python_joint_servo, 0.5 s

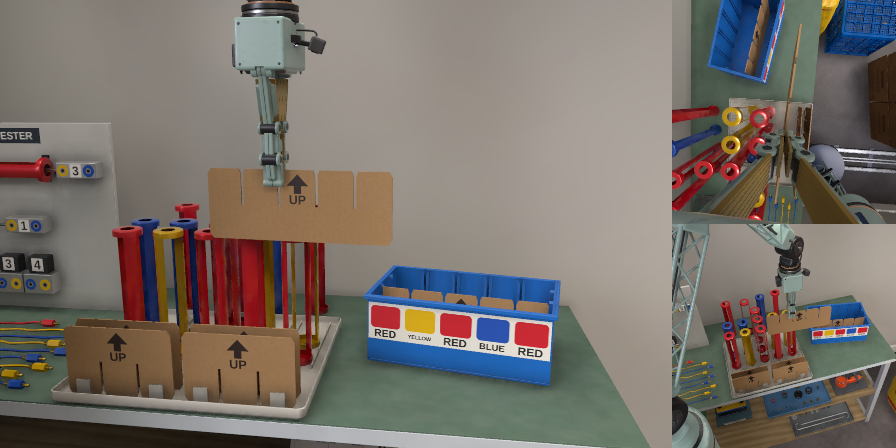R joints -3 27 110 0 42 41, 716 34 1167, 0 0 -100, -61 -79 0, 2. Torso joints 239. Base. Camera 374 -948 1311, 41 89 -22, 91 -42 -1
arm.servo_j([-0.052, 0.478, 1.927, -0.005, 0.740, 0.711])
arm.gripper.move(0.002)
torso.move(0.239)
base.move(0.000, 0.000, 0.000)

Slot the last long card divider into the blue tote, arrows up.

arm.servo_j([-0.031, 0.600, 1.631, -0.028, 0.891, 0.746])
arm.gripper.move(0.000)
